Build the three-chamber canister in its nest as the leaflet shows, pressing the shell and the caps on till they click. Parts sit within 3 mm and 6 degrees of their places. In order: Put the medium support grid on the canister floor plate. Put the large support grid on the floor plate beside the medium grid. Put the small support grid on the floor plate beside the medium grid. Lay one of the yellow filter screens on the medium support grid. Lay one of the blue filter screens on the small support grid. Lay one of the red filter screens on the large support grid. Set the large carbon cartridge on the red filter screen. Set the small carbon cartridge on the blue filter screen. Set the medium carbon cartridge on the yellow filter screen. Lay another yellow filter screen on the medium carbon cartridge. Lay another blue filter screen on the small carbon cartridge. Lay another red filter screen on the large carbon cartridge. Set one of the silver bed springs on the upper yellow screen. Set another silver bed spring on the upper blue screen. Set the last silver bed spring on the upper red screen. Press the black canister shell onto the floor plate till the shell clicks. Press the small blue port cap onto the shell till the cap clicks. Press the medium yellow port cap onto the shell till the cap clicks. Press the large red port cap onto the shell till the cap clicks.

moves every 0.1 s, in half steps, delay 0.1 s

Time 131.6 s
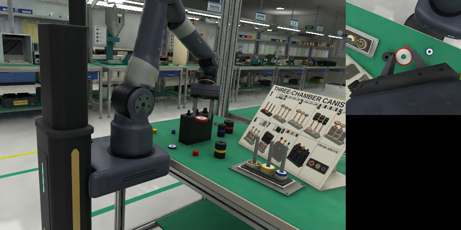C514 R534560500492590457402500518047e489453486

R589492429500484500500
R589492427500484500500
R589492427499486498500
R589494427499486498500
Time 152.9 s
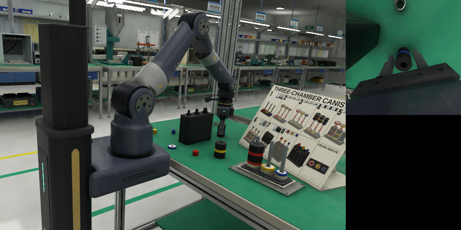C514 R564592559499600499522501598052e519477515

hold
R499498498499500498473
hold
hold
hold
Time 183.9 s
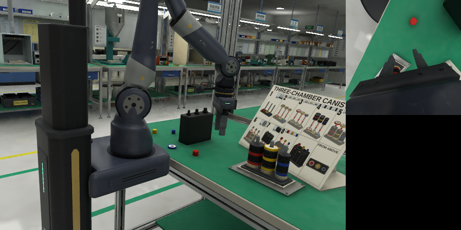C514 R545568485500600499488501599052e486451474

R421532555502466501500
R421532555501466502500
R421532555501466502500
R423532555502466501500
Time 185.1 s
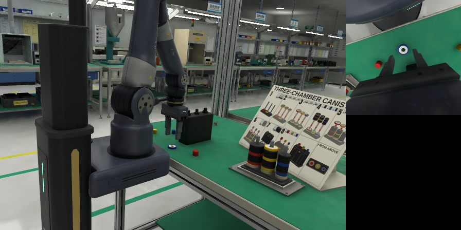C514 R506584511500600499435501576052e481451482

hold
R502508499
R502522499
R499536498
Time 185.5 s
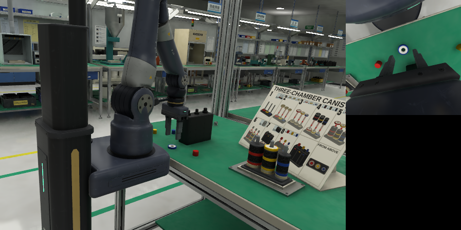C514 R506585511500600499435500576052e482451483

R499544498
R500540500
R500530500
R499516498
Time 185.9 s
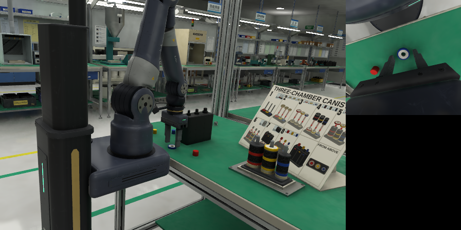C514 R506593511499600499436500576052e490454492

R501506498
hold
hold
R500498500500500500479
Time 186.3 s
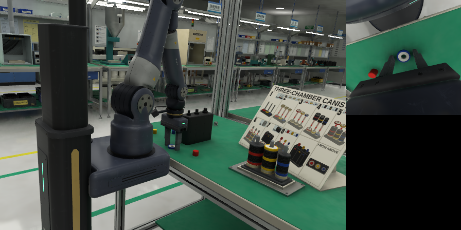C514 R506596511499600499435500576052e493456495

hold
hold
hold
hold
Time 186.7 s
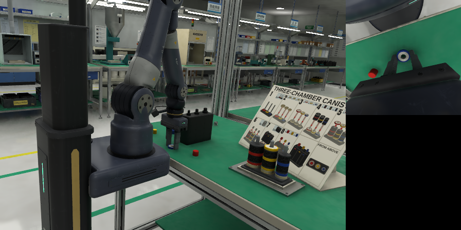C514 R506595511499600499435500576035e492456495

hold
R500492500500500500495
R500480500
R508462493500498500500
R523446480500492500500
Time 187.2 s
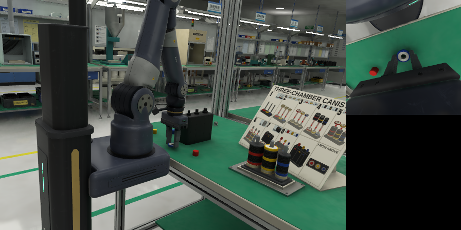C514 R507591511500600499435500576035e488453490

R543440464500484500500
R562444450500478500500
R574450442500474500500
R579454436499470498500
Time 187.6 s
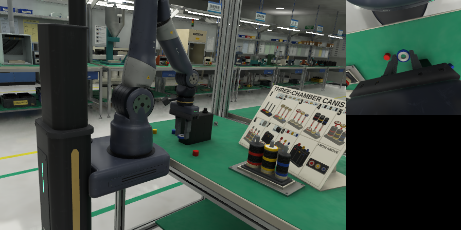C514 R517580503499600500426499567035e481451478

R581454436498470499500
R581454436498470499500
R579456436498470499500
R581456436498470501500
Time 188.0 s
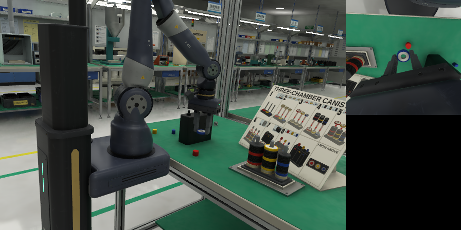C514 R536569489499600500412499547035e479450473

R581458436498470501500
R584460433499470498500
R585464435499470498500
R585466435498470501500
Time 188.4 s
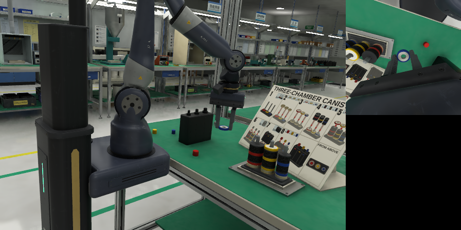C514 R551561477500600501404499529035e484451472

R585474435498472501500
R587480434499472498500
R589490435499470498500
R590502437499470498500
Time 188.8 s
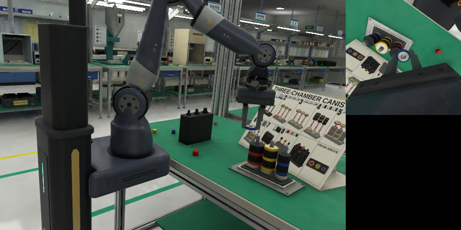C514 R570556463499600500400499508035e497454469

R587510442500472500500
R575514450500476500500
R559514459498480499500
R539510471499486498500
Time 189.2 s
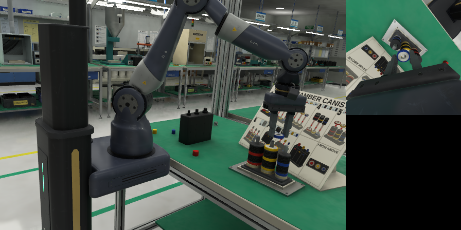C514 R589558450499600500401499486035e516462463

R523504485499492498500
hold
hold
hold
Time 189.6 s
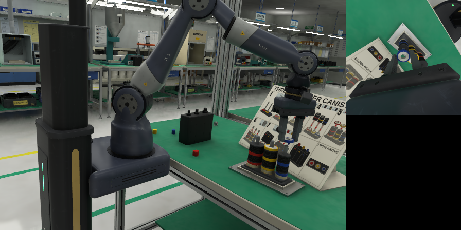C514 R592559448499600500402499482035e518463462

hold
R500506500
R500512500
R498518501
R498522501
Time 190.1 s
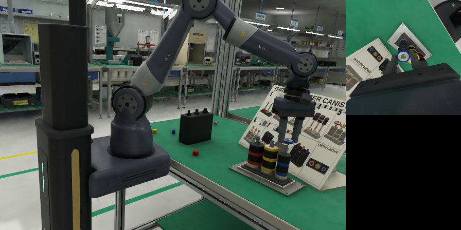C514 R592560448499600500402499482035e519464462

R498530501
R500536500
R498530501
R498520501
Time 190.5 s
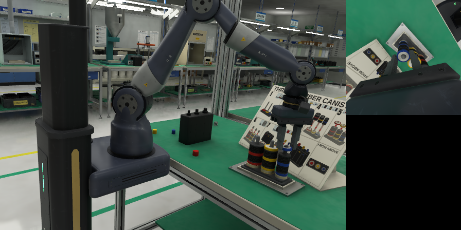C514 R592566448499600500402499482035e521465461

R498510501
hold
hold
R500498500500500500513
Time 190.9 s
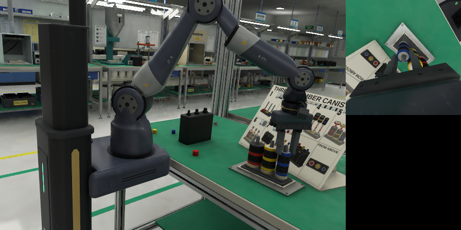C514 R592569448499600500402499482035e522466461

hold
hold
hold
R498496501
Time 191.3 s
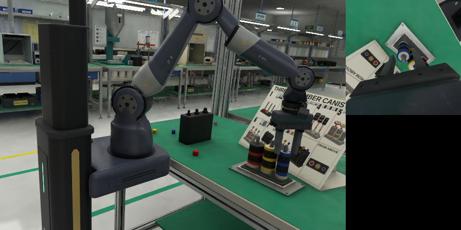C514 R592569448499600500402499482048e522466461

R498486501
R498470501
R498444501
R498424507
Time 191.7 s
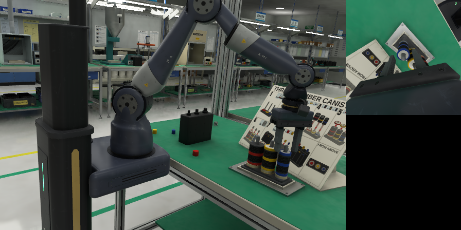C514 R592566448499600500402499482048e521465461

R495420531498494501500
R491426559496488499517
R486456584493482498500
R483482601491478498500
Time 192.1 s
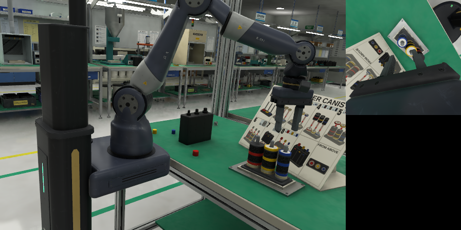C514 R591550455500600498402499478051e514461465

R483500608491478498500
R484504607493478496500
R484506607493478496500
R484504607493476496500
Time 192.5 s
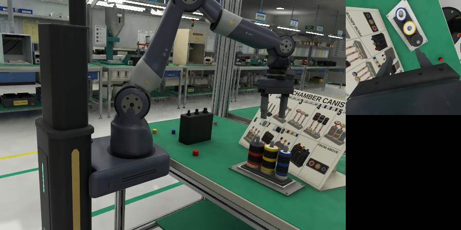C514 R588549477503600492407499463065e509458474

R484504607493476496500
R483504608494476495500
R484506607494478495500
R484508607494478495500
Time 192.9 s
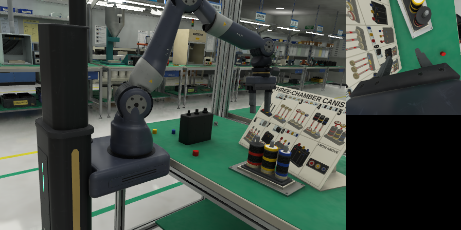C514 R584550500508599486415499447065e507458483

R486512607494478495500
R488514606494476495500
R493516607494476494500
R501520606494478494500
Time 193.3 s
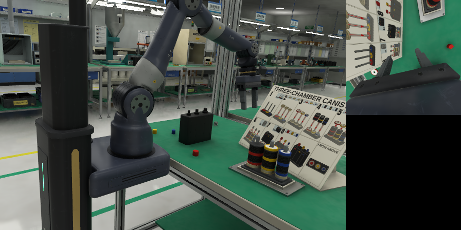C514 R581552523514598483426499433065e508461493

R511526605493478492500
R522532600493478492500
R532538597495478491500
R542542590495480491500
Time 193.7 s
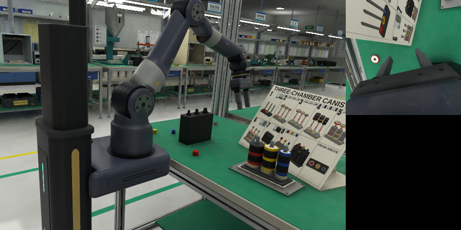C514 R583558547523595481438499422065e513468507

R553546584495480491500
R559552578495480491500
R565556568497480490500
R567558561497480490500
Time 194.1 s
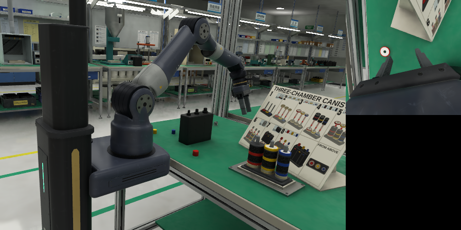C514 R594568565531593480450498413065e521483521

R566554551497482490500
R558546541498484492500
R544534526500488494500
R529522514501492496500
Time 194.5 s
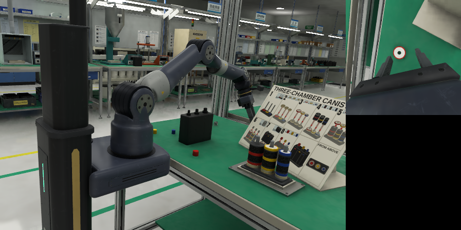C514 R608580578539590483462498407065e529502530

R516508506
hold
hold
hold
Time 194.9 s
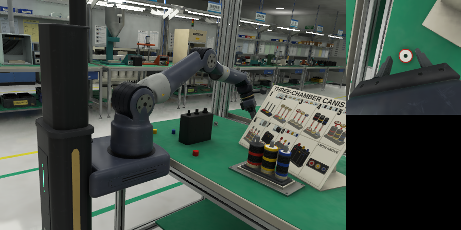C514 R612583580541590484465499406065e531507531

hold
hold
R499498496
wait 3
R499512498
R501528498
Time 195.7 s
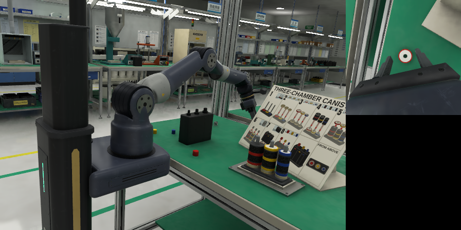C514 R612583580541590484465499406065e531507531

R501542498
R499544498
R498534499
R499522498
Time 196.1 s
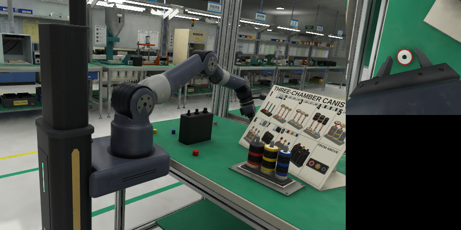C514 R612591580541590484465499406065e532511532

R499508498
hold
R499498498500500500479
hold
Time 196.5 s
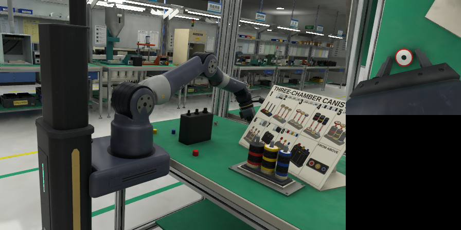C514 R612594580541590484465499406065e533512532

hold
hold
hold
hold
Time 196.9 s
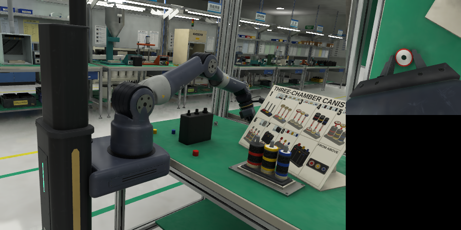C514 R612594580541590484465499406047e533513532

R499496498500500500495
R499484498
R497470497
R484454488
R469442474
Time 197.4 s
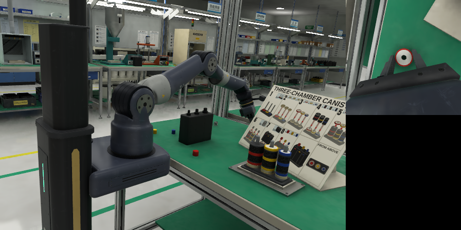C514 R611590580541590484465499406048e532511532

R451438456
R435446444
R429454438501502502500
R428456434
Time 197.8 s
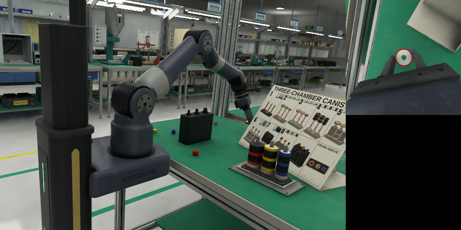C514 R600578570542590484466500406047e525491525

R430458429
R433460424
R442462417
R451464413
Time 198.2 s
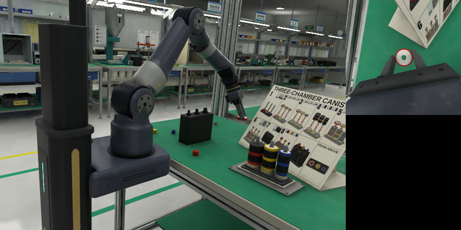C514 R586570554541590484465500406047e514473514

R461468405
R472474400
R483480396
R489484395
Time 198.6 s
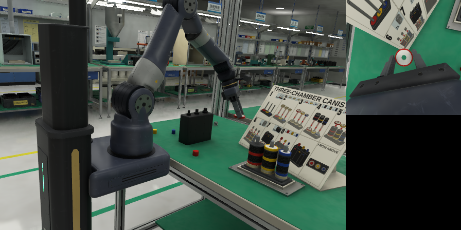C514 R578564534541590484465500406047e505461500

R495484393
R497486394
R497486394
R497488394
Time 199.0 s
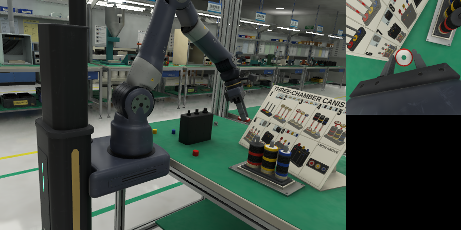C514 R577561511540590485465500406047e498456488

R500488396
R500488396
R499490394
R500492396
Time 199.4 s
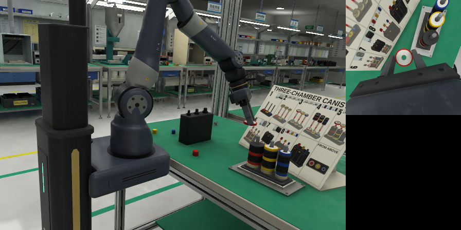C514 R577558489540590485465500406047e492453478

R501494406
R501498420
R500498439
R500498460500498500500
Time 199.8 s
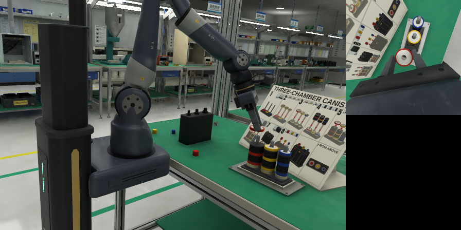C514 R577558470540590485465500406047e489452473

R499500482
hold
R500500500
hold
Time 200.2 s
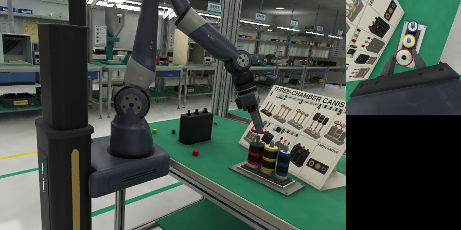C514 R577558466540590485466500406047e488452472

hold
hold
R501500502
R501502502
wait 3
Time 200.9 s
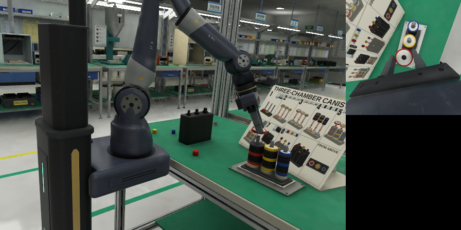C514 R577558467540590485466500406047e489452472

R500504500
R502512499
R502518499
R499522498
R498530499
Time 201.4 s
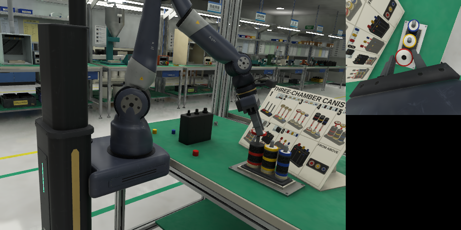C514 R577560467540590485466500406047e491452472

R500536500
R500532500
R500522500
hold
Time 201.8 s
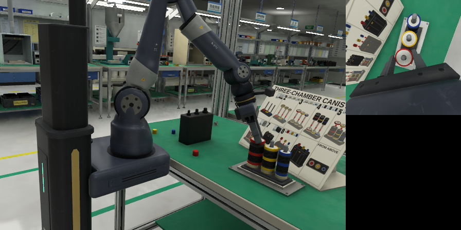C514 R577567466540590485466500406047e496453472

R500502500
hold
hold
R500498500500500500513
hold
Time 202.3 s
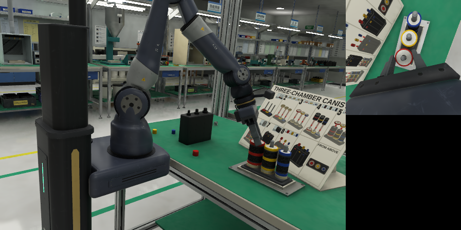C514 R577568466540590485466500406047e497454472

hold
hold
R498498501
R498486501
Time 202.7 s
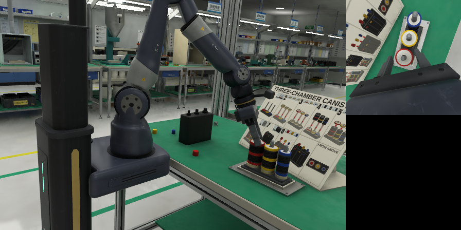C514 R577568467540590485466500406060e497454472

R500470500
R501446502
R497432509
R492436542500496500500
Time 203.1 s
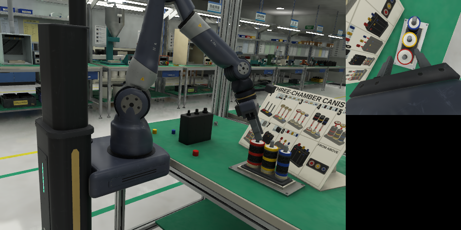C514 R577562467540590485466500406060e492452472

R490452576500492500476
R488478598500488500500
R484500605500488500500
R483514608500488500500
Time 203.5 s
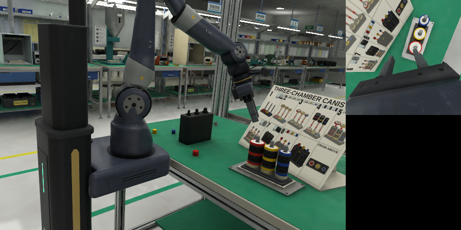C514 R575552481541590487471500404049e484451474

R484518607500488500500
R486516607500488500500
R484514607502488499500
R483514610502488501500
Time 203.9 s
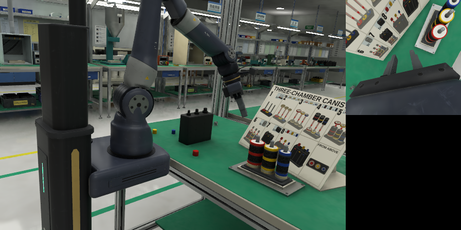C514 R572555504543590490479499402036e487452479

R483514610501488502500
R485516609500488500500
R484516607502488499500
R484516605502488499500
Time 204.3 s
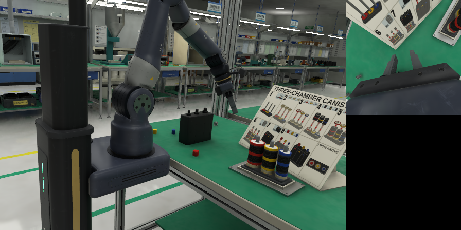C514 R568558527543590493488498401036e492454488

R482516606502488501500
R481518604501488502500
R481518604500488500500
R482520606502488499500
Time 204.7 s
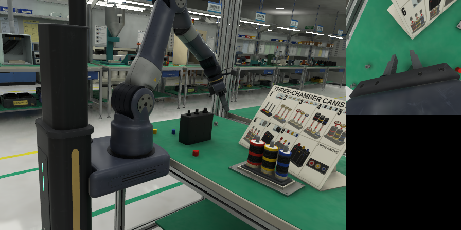C514 R565561550543590497496499400036e496458500

R481522604502488499500
R479522603502488499500
R479522603502488499500
R477524603501488502500
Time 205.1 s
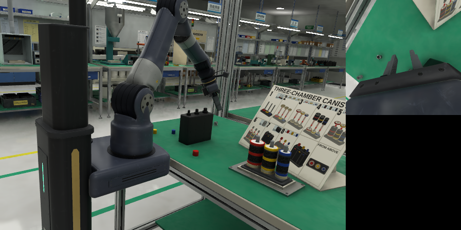C514 R560566573544590501505499400036e498465514

R476524601501488502500
R478524601502488499500
R478524601502488499500
R476526601502488499500
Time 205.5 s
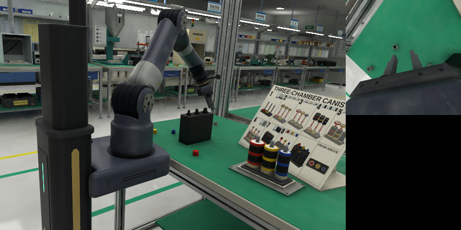C514 R555572596543590505514499401036e499476528

R476526601502488499500
R476526601502488499500
R478524599500488500500
R479522590500490500500
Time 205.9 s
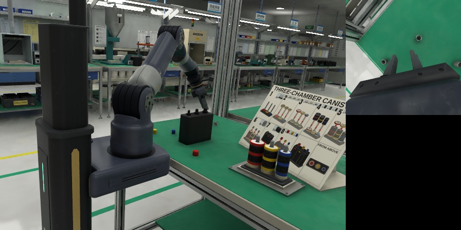C514 R550578619543590509522499403036e499490541

R484520578502492499500
R488512556502494499500
R491506534502494499500
R494500516
